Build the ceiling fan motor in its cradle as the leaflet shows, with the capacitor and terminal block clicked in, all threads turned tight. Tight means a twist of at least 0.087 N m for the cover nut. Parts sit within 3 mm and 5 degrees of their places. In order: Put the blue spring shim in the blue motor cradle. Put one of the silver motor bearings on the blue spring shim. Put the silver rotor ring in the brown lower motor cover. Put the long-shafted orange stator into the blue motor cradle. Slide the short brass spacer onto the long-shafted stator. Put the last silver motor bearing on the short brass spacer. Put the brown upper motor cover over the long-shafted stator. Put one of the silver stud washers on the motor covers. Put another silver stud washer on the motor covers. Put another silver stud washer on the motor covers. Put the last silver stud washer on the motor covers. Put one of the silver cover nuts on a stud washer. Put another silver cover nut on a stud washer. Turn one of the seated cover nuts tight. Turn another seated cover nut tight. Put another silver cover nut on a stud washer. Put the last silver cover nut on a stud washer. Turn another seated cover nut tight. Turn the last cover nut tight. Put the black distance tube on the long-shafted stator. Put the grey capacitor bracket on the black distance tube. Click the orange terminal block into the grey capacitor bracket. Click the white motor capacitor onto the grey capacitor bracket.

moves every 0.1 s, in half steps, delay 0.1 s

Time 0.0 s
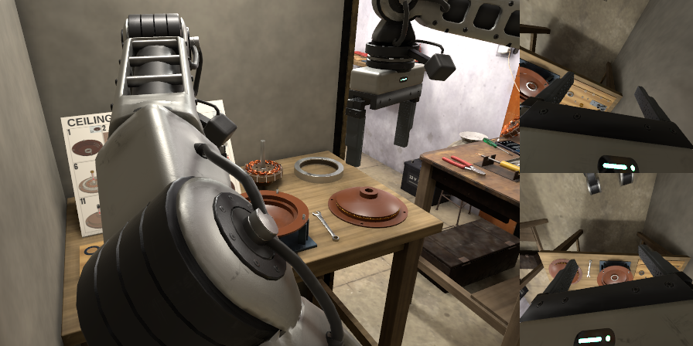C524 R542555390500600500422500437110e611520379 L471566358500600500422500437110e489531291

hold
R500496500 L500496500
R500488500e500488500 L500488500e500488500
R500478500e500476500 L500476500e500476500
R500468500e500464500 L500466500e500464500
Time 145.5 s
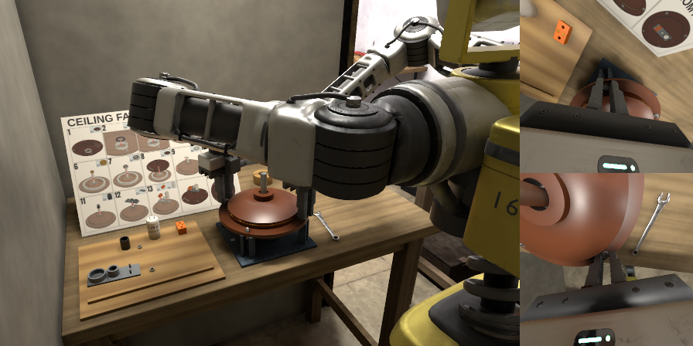C524 R522615441500600500563500577013e579522466 L474614460500600500563500578013e460537393

R501500504500382500500 L499500496500380500500
R501500504500396500494 L499500496500398500494
R500500500500478500500 L501500498500478500500
R499500497500566500500 L499500502500566500500e503498505
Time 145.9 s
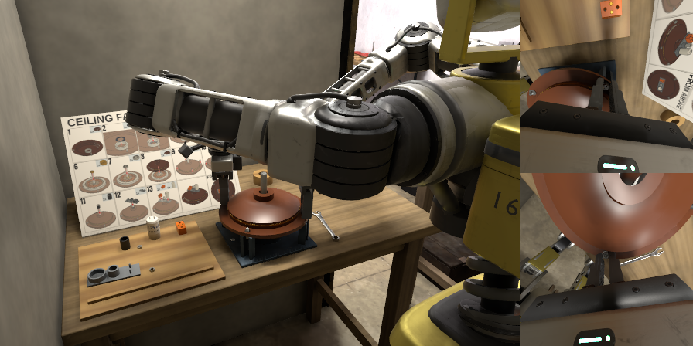C524 R523614442500600500485500599010e581526468 L474615460500600500485500599010e459536393

R499500496500610500500 L501500504500610500500
R497500495500618500497 L501500504500618500497
R497500497500620500500e489480488 L501500503500620500500
R497500497500604500504 L501500503500604500504
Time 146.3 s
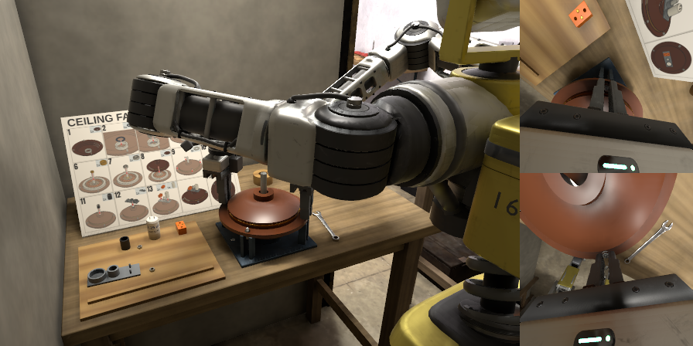C524 R522615441500600500557500582009e579523466 L475615460500600500557500582009e460537394

R498500499500522500500 L500500500500522500500
R501500503500434500500 L499500497500434500500
R503500505500390500500 L497500497500390500500
R503500505502380501500 L497500495500380500500e500490500
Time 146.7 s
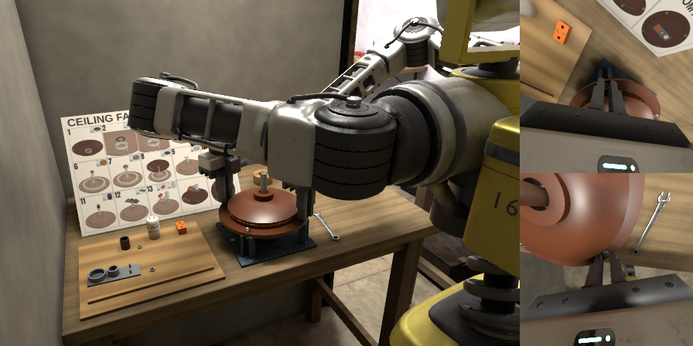C524 R522615441500600500555500584013e580524467 L475615460500600500554500584012e459537393

R501500504502380501500 L499500496500380500500
R501500503500398500494 L501500496500398500494
R500500500500480500500 L501500498500478500500
R501500498500566500500 L499500502500566500500
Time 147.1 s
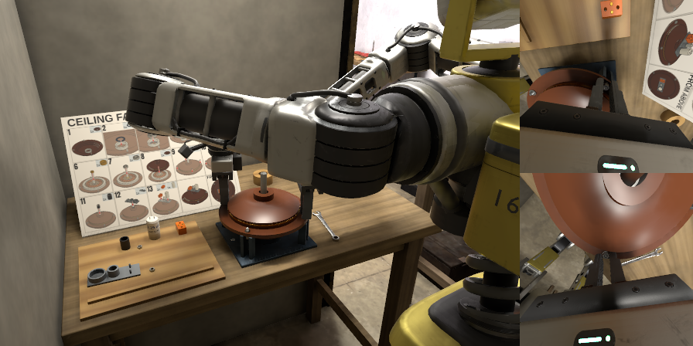C524 R523614442500600500483500599009e581526468 L474615459500600500482500598010e459536393

R499500496500610500500e494484492 L501500504500610500500
R499500496500618500497 L501500504500620500496
R497500497500618500500 L501500504500620500504e503498503
R497500497500612500500 L503500503500610500500
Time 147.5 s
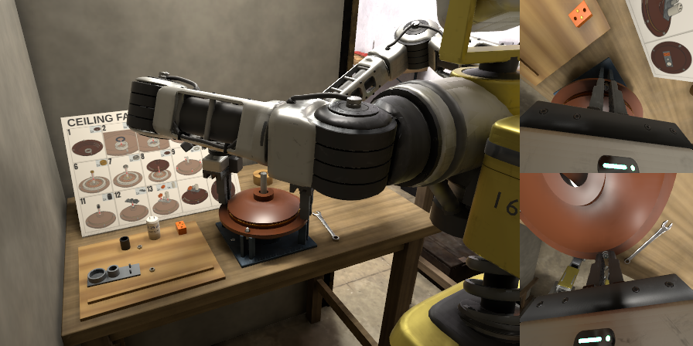C524 R522615441500600500548499588009e580524466 L474615460500600500548500588010e459537393

R498500499500572500500 L501500503500570500500
hold
R500500500 L500498500500504500500
hold
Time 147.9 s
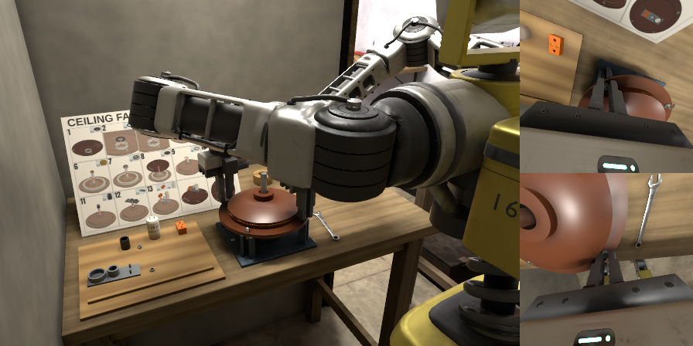C524 R522615441501600500586499551009e578522465 L475615461501600500586500552010e460537394

R500500500500500500500
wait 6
R502500501500452500504e503500503 L499498497500452500510
R503500503500402500500 L497498497500402500503
R503500503500382500500 L497498495500382500500
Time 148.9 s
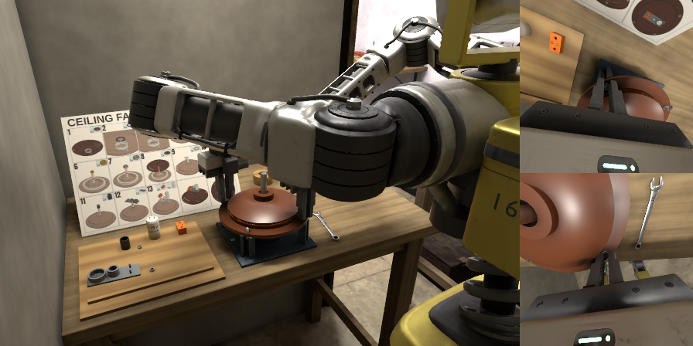C524 R522614441500600500578500562013e579522465 L475615460500600500578500563020e460537394

R501500504500382500500 L499500496499382502500
R501500504500382500500 L499500496499382502500
R501500504500396500494 L499500496500398500494
R500500500500478500500 L499500497500478500500
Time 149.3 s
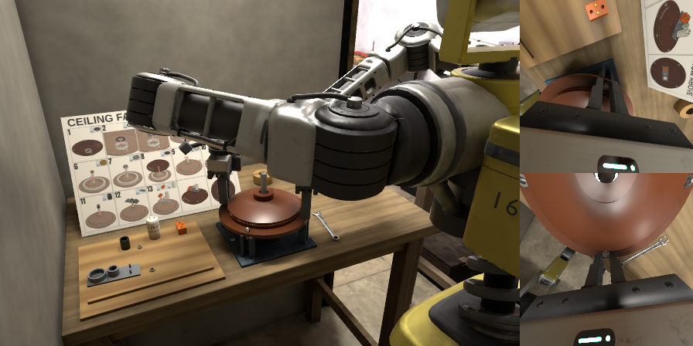C524 R523615442500600500493500600011e581526468 L474614460500600500493500600010e459535393

R499500497500566500500e495486494 L499500502500566500500
R499500496500610500500 L501500504500610500500
R497500495500618500497 L501500504500618500496
R497500497500620500504 L501500503500620500504
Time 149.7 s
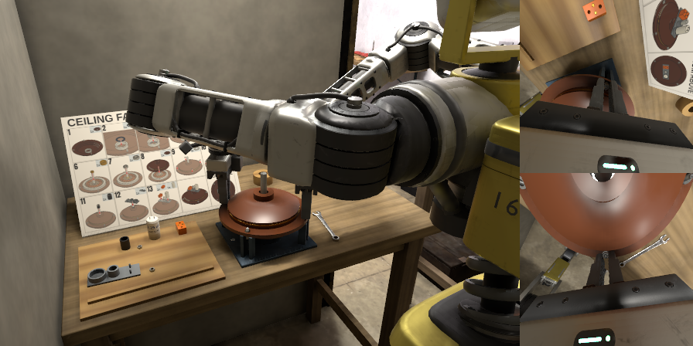C524 R523615442500600500527500596009e580524467 L474614460500600500527500596010e459536393

R497500497500604500510 L501500503500604500510
R500500500500522500504 L500500500500522500503
R501500503500434500500e503504503 L499500497500432500500e501492503
R503500503500390500500 L499500497500390500500
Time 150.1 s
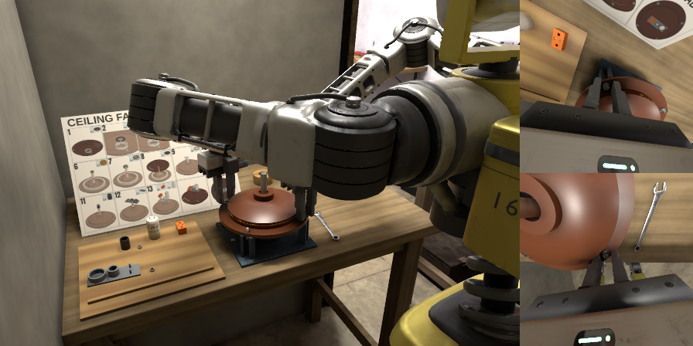C524 R522615441500600500576500564019e579523466 L475614460500600500576500565013e459538393

R503498503500380500500 L499500497500382500500
R501500504500380500500 L499500496500380500500
R499500504500396500494 L499500496500396500494
R499500502500478500500 L500500500500478500500
